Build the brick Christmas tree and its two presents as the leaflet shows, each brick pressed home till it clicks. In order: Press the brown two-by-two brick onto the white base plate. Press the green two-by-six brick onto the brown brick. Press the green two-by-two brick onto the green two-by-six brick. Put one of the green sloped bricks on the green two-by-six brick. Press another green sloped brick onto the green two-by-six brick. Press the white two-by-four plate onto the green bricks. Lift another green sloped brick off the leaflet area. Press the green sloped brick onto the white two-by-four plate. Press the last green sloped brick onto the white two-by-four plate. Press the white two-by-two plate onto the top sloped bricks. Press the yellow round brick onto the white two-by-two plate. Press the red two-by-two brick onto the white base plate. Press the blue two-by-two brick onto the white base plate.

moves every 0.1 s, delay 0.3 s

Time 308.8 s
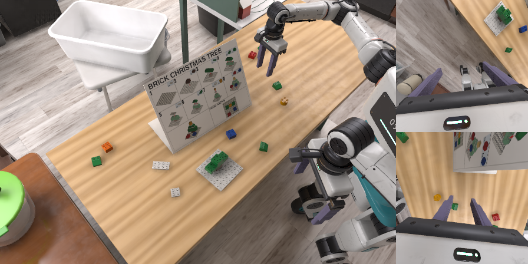C555 R570722484500600499449501586054e641669505 L570683323500600500487500599128e615628264

R511508554501503500500
R509509555501504500500
R507509555501504500500
R506511555501504500500
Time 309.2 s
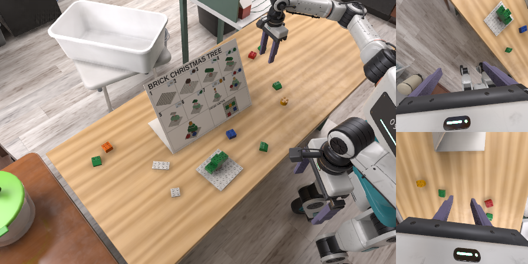C555 R577725510500600499454501589054e650673505 L570683323500600500487500599128e615628264

R505513554501503500500
R503516552501503500500
R500521549501503500500
R499524537502502501500
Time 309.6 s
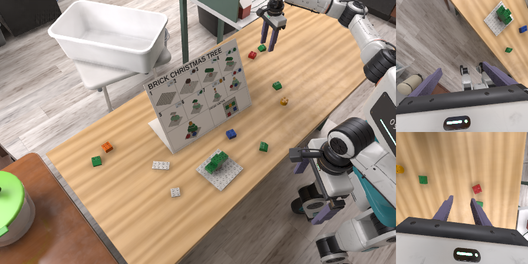C555 R580730534501600499459502591054e648671505 L570683323500600500487500599128e615628264

R498524519
R498518506
R498508501501501500500
hold
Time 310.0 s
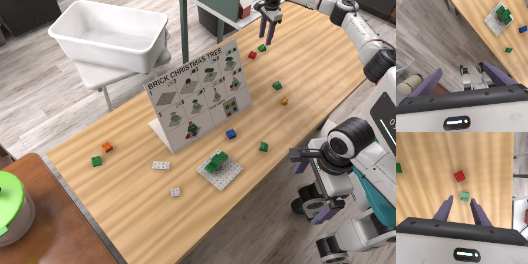C555 R581738551501600498462502593054e639669505 L570683323500600500487500599128e615628264

hold
hold
hold
R499507500
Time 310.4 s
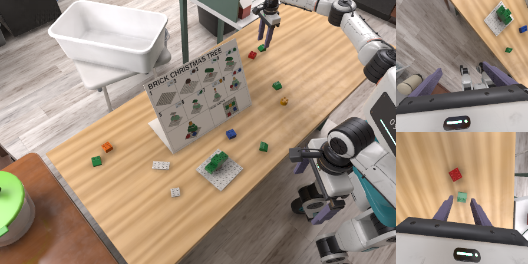C555 R581743553501600499463501593054e638669504 L570683323500600500487500599128e615628264

R499514499
R500517499
R500516500
R500513500
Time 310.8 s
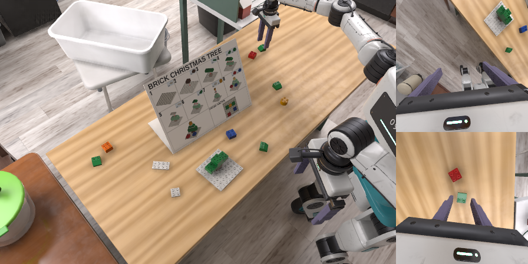C555 R581745553500600500463500593054e638669504 L570683323500600500487500599128e615628264

R500509500
R500504500
R500501500
hold
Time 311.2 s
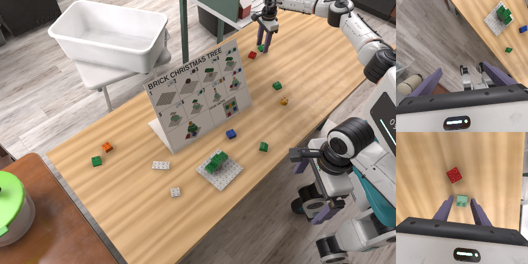C555 R581751552500600500463500593054e636669504 L570683323500600500487500599128e615628264

hold
R500500500500500500460
R500500500500500500460
R500500500500500500460
hold
R500500500500500500460
R500500500500500500469
hold
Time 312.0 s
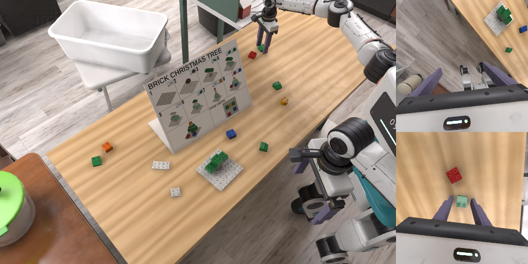C555 R581752552500600500463500593051e636669504 L570683323500600500487500599128e615628264

hold
R500494500
R500484500
R500473495
R499463487500499500500
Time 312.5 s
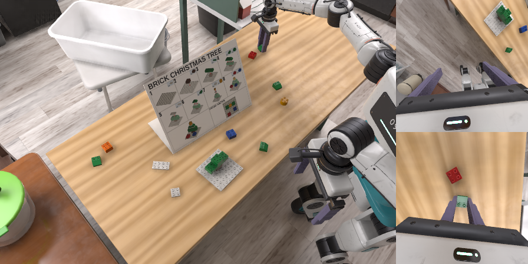C555 R581752552500600500463500593031e636669504 L570683323500600500487500599128e615628264

R499462475e520506502
R498470461500498499500e521509501
R496479451500497499500e519508500
R494485447499496500500e514505500
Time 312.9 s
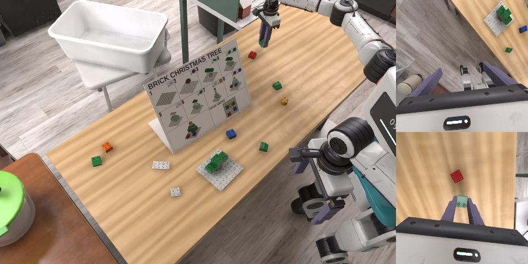C555 R580741550500600500463500593031e641669505 L570683323500600500487500599128e615628264

R493489445498496500500e508503500
R492491444498497499500e501501500
R491492445499497499500e496500500
R489492445499496500500
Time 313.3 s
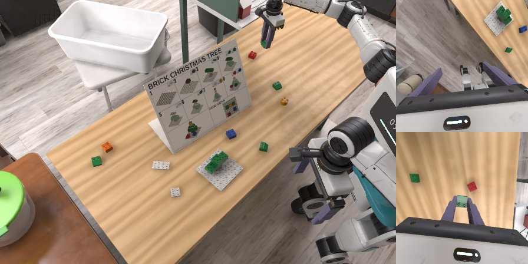C555 R579730531499600502459498591031e649673505 L570683323500600500487500599128e615628264

R488494444498496499500
R487495444498496499500
R485495445499496500500
R484495446499496500500
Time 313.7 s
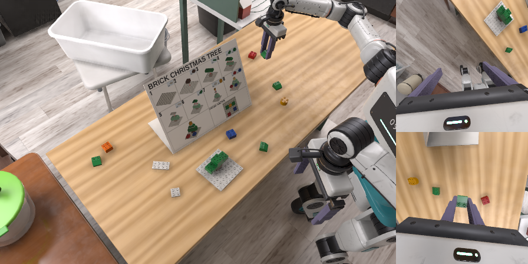C555 R575726508499600502454498589031e649673505 L570683323500600500487500599128e615628264

R484496446499497500500
R483497447499497500500
R482498447499496500500
R481498448499496500500e462484487
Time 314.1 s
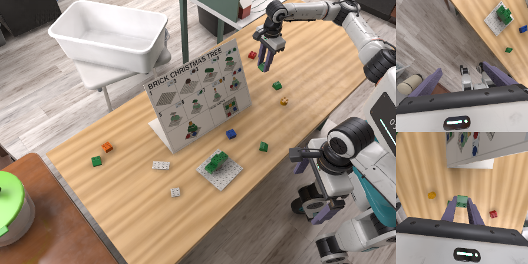C555 R568724484500600501449499586031e640669505 L570683323500600500487500599128e615628264

R480498448499496500500e460483484
R479497449500496501500
R478500450500497500500
R477500450499497500500
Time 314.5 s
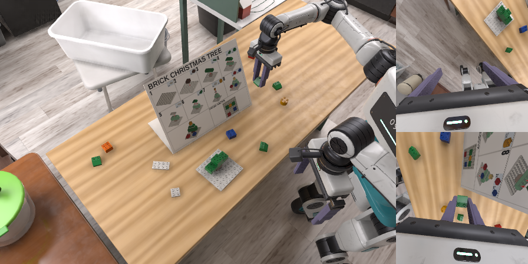C555 R561723461501600501445500583031e624663501 L570683323500600500487500599128e615628264

R476500450499496501500
R475500450499496501500
R475501451499496501500
R474502452499497501500
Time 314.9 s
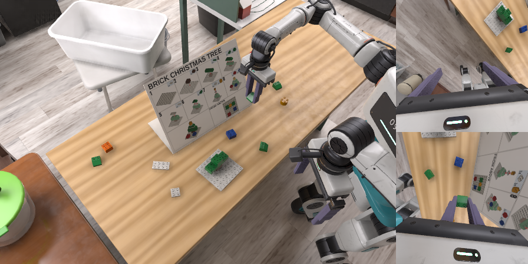C555 R551722439501600501440500580031e605657490 L570683323500600500487500599128e615628264

R472502453500497501500e469494457
R471503453500496501500
R471504453500496501500
R470505454500496501500
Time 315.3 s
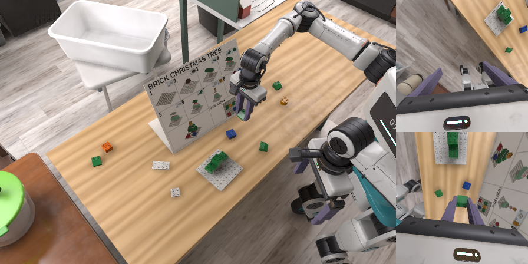C555 R540723418501600500436500577031e589655474 L570683323500600500487500599128e615628264

R468506455500497501500
R467508456499497501500
R469512460499497502500
R471516467500497502500
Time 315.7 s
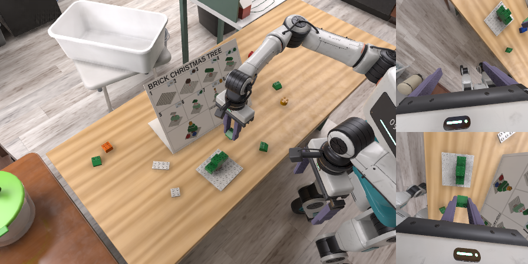C555 R528724397501600501432500573031e577655452 L570683323500600500487500599128e615628264

R475518474500497502500
R485521485
R494521496
R498515502
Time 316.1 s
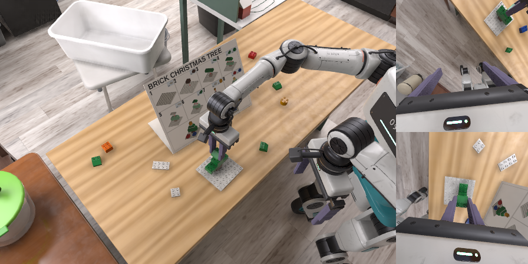C555 R515729380501600500429501570031e572660427 L570683323500600500487500599128e615628264

R498508502500500500500
R499504501
R500503500
hold
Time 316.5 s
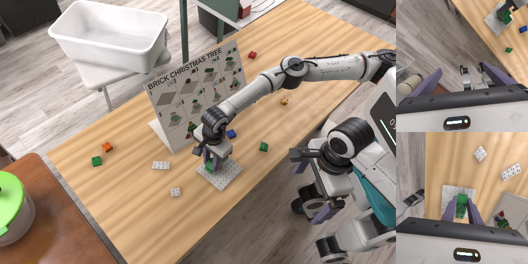C555 R511737375500600500428500569031e572665419 L570683323500600500487500599128e615628264

hold
hold
hold
hold
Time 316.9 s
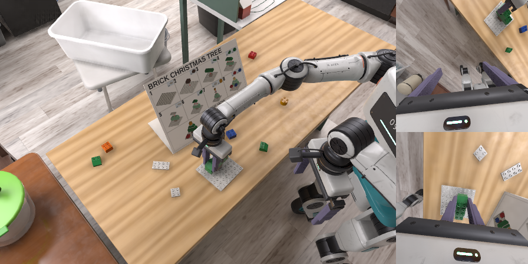C555 R511739376500600500428500569031e573666418 L570683323500600500487500599128e615628264

R501500501
R502500502
R501501502
R500502501
R500503500
R500504499
R500504500
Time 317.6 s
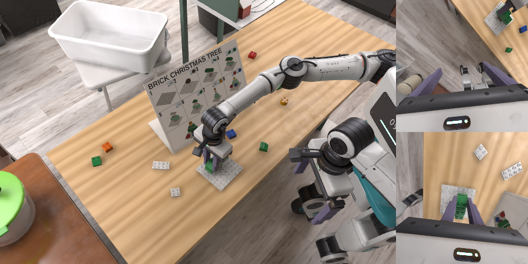C555 R511739376500600500428500569031e572666419 L570683323500600500487500599128e615628264

R500506500
R500508500
R501509500
R501505500
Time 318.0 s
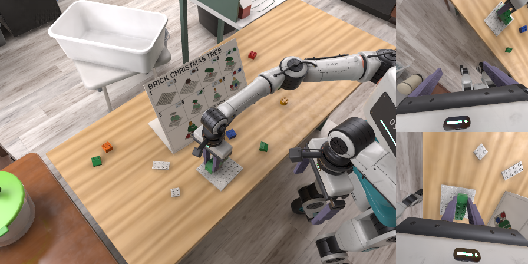C555 R511740376500600500428500569031e572667419 L570683323500600500487500599128e615628264

R501501501
hold
hold
hold
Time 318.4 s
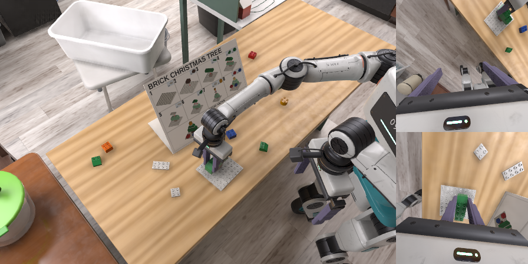C555 R511740376500600500428500569031e572667419 L570683323500600500487500599128e615628264

R500501500500500500523
hold
hold
hold
hold
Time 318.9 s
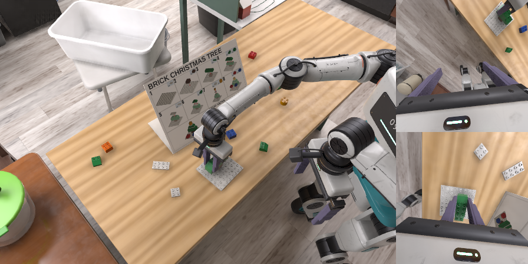C555 R511740376500600500428500569031e572667420 L570683323500600500487500599128e615628264

hold
R500494500
R500484500
R503473501500502500500
R508463503500504500500
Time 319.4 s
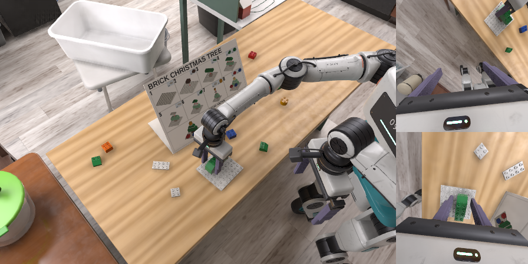C555 R511741376500600500428500569054e572667420 L570683323500600500487500599128e615628264

R515465508500509500500
R524477513500514499500
R531491516500517499500
R532499517500519499500
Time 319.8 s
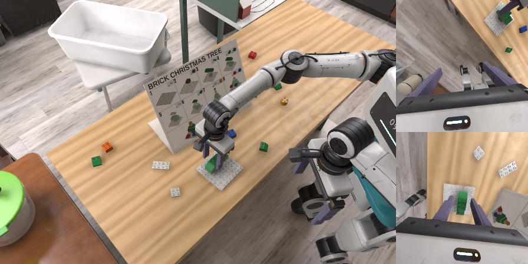C555 R513730377499600500430500571054e572661423 L570683323500600500487500599128e615628264

R532505517500519499500e507493536
R532507517500519499500
R533509517500519499500
R532510517500518499500
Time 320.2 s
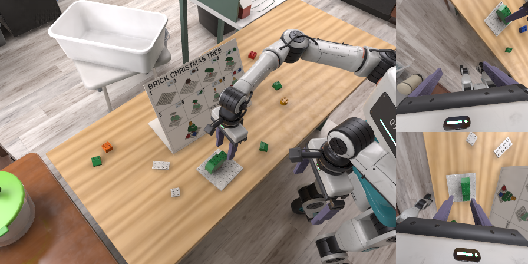C555 R524724383499600500449500586054e574655440 L570683323500600500487500599128e615628264

R532512516500518499500
R532513517500518499500
R532514517500518499500
R531515517500519499500
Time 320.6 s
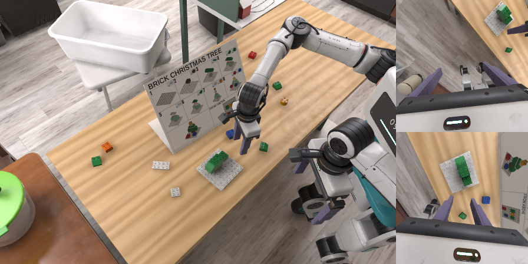C555 R540728391499600500478500598054e579654457 L570683323500600500487500599128e615628264

R531517516500519499500
R530519515500517499500e511503519
R526519513500514499500
R518516510500511499500
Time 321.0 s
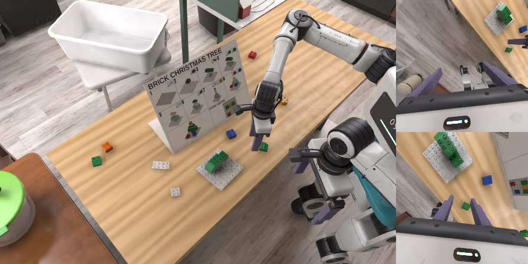C555 R552733398499600500502500600054e583655466 L570683323500600500487500599128e615628264

R511512506500506499500
R504506502500502500500
hold
hold
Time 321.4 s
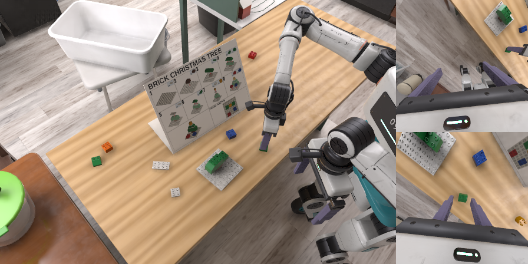C555 R563741403500600500524500597054e587657473 L570683323500600500487500599128e615628264

hold
hold
R500507499
R500514498
R500517499500501500500
